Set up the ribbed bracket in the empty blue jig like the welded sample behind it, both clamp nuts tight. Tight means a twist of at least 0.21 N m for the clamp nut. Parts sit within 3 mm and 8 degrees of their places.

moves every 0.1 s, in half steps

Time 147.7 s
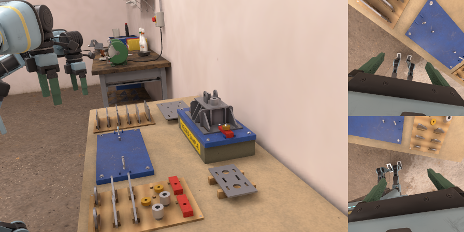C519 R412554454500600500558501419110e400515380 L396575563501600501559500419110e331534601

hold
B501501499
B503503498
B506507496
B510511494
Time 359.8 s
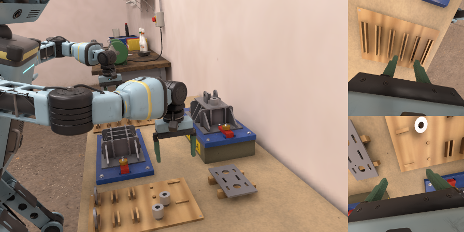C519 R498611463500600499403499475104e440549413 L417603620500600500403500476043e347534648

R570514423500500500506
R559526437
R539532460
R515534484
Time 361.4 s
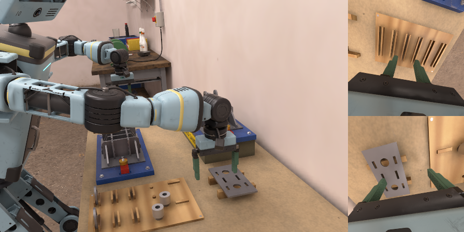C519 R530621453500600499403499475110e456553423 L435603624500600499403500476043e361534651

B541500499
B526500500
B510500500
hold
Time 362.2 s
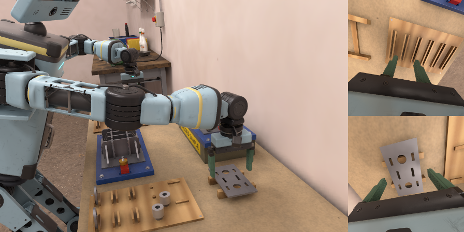C519 R538621455500600499403499476110e468553425 L444603626500600499403500476043e373534654

hold
hold
hold
R500502500
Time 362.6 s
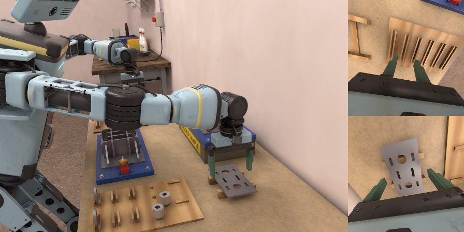C519 R538620455500600499403499476110e468553425 L444603626500600500403500476043e374534654

R502510501
R502520501
R500532503498500499500
R499538502
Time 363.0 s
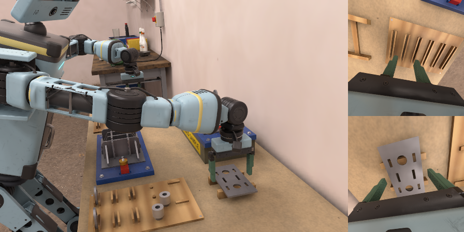C519 R538626455500600498403500475110e468555427 L444603626500600500403500476043e374534654

R500530500
R500518500
R500510500
hold
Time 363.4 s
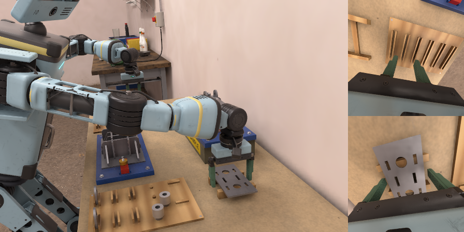C519 R538629455500600498403500476110e468557428 L444603626500600500403500476043e374534654

hold
R500500500500500500460
R500500500500500500460
R500500500500500500460
R500500500500500500460
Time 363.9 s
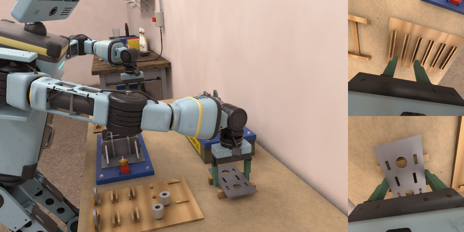C519 R538629455500600498403500476092e468557428 L444603626500600500403500476043e374534654

R500500500500500500490
R500500500500500500490
R500500500500500500490
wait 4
R500486500
R500468500
R502436501
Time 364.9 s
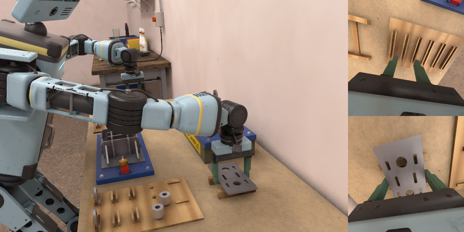C519 R538625455500600498403500475092e468556427 L444603626500600500403500476043e374534654

R499406502
R494384508
R482384514
R454414535
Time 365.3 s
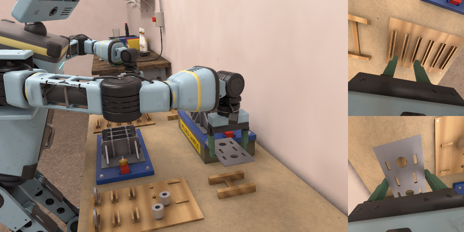C519 R535603457501600498403500476092e468546421 L444603626500600499403500476043e374534654

R426450556
R409480568
R403494572
R401502575
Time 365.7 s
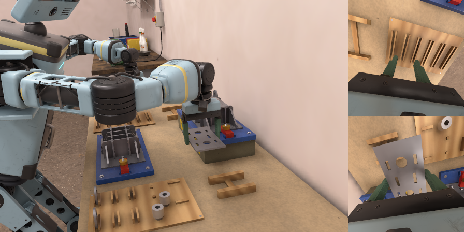C519 R515600472501600498403500476092e465544414 L444603626500600499403500476043e374534654

R401502575
R399502574
R399502574e506502515
R400504576e512502527
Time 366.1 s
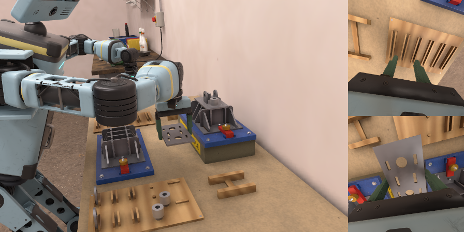C519 R493601488501600498403500476092e465546415 L444603626500600500403500476043e374534654

R400504576e514506537
R400504576500498500500e517510546
R401502575e520508556
R399504574e519510566
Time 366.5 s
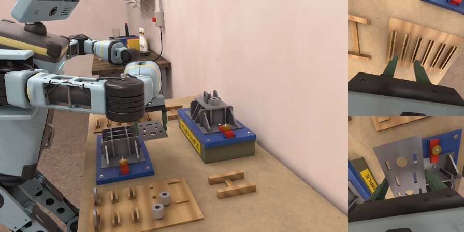C519 R474603502501600498403501475092e469548425 L444603626500600500403500476043e374534654

R401502575e518512575
R401502575e515512585
R400504572e510512591
R410502567e504512589
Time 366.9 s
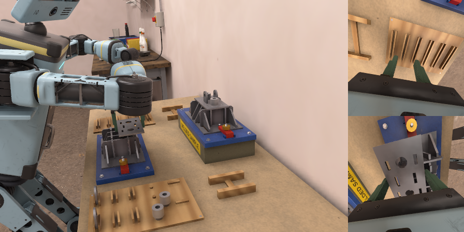C519 R449604520501600498403501475092e472551443 L444603626500600500403500476043e374534654

R422502558e499510583
R448508538e497512556
R474516517e496512528
R491516505e498510509
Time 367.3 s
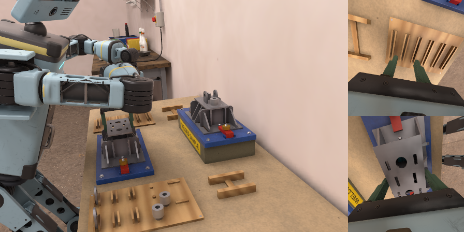C519 R440607527501600499403501475092e471554456 L444603626500600499403500476043e374534654

R499512502e499508502
R500506500e498504499
Re498500499
R500496500500502500500
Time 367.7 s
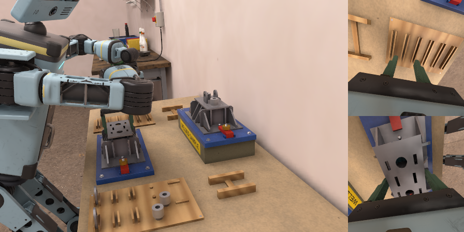C519 R439609527501600499403501475092e471555456 L444603626500600499403500476043e374534654

hold
hold
R498498499
R496502499
R497504500
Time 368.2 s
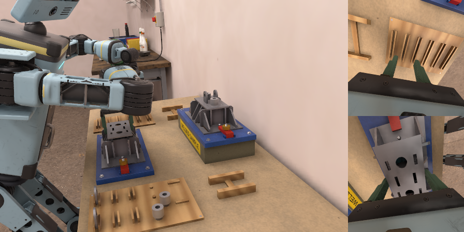C519 R439610526501600499403501476092e471555456 L444603626500600499403500476043e374534654

R500502500
R500502500
hold
R498500499
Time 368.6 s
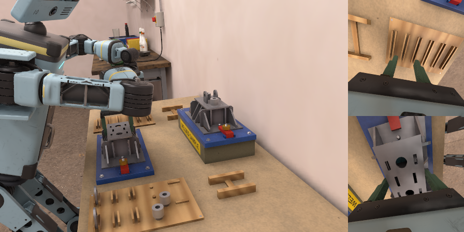C519 R439611527501600499403501476092e471556456 L444603626500600500403500476043e374534654

R496500499
R498500499
R503498500
R504500501
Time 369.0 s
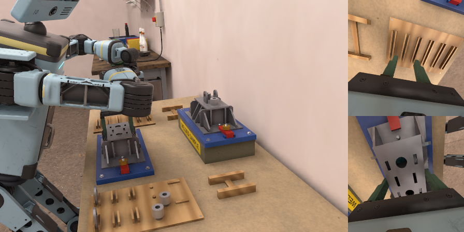C519 R439611526501600499403501476092e471556456 L444603626500600500403500476043e374534654

R504500501500502500500
R502500501
R498500503
R494500501501500498500
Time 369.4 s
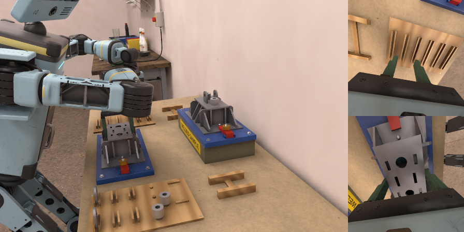C519 R439611526501600499403500476092e470556456 L444603625500600500403500476043e374534654

R496500499501498498500
R501500498
R506496499
R503496500
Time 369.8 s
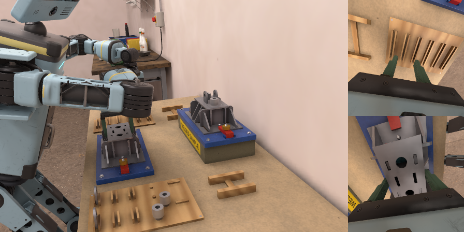C519 R439612526501600499403501475092e471557456 L444603626500600499403500476043e374534654

R499498502
R497500500
R500502500
R500500500
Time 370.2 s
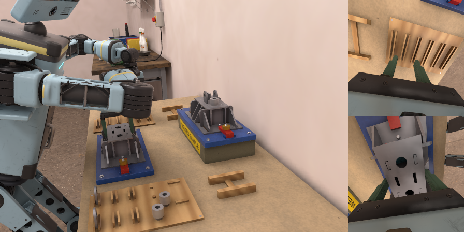C519 R439613526501600499403501475092e470557456 L444603626500600500403500476043e374534654

hold
hold
R500502500498502499518
hold
hold
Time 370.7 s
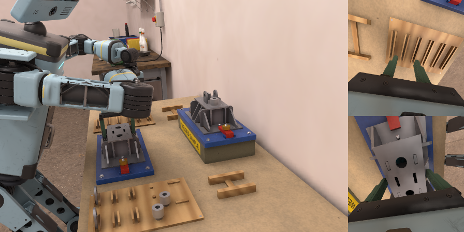C519 R439613526501600499403501476110e470557456 L444603626500600500403500476043e374534654

hold
R500494500
R500480500
R507466488500498500496
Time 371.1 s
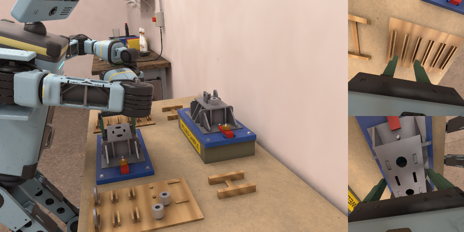C519 R439611526501600499403501476110e471556456 L444603626500600500403500476043e374534654

R518460464
R536470434502500501491
R548494406
R555510391500500500492e484488371
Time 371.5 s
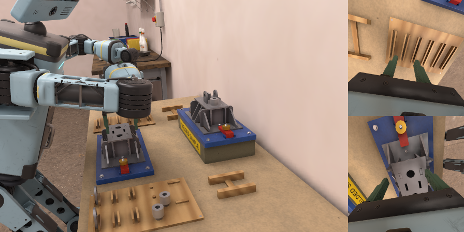C519 R446605513501600499403501476097e471552440 L444603626500600499403500476043e374534654

R558514388
R559514389500500500491
R556514389
R558514388498502499491
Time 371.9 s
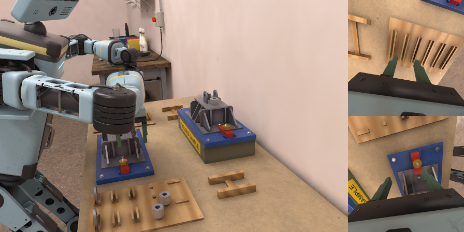C519 R459608488500600500403500475080e463550411 L444603626500600499403500476043e374534654

R558514388
R556514389500500500492e435482411
R558512388e435480424
R558512388499500502491e438486436
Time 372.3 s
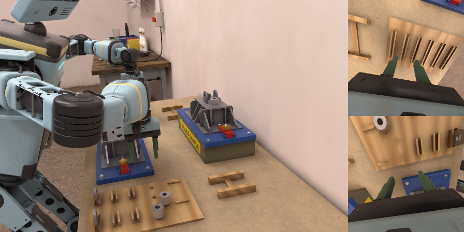C519 R472612464500600500403500476063e448547391 L444603626500600499403500476043e374534654

R556512389e442490447
R555512394498500499493e449490458
R551512403
R538516426
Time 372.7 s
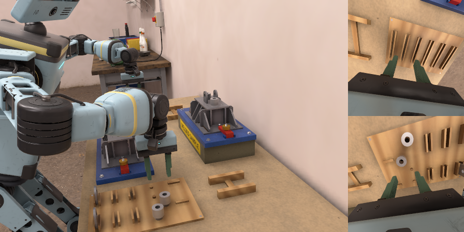C519 R484614441500600499403499476047e437545381 L444603626500600499403500476043e374534654

R521524460500500500500
R508526486
R502522497
R500512500
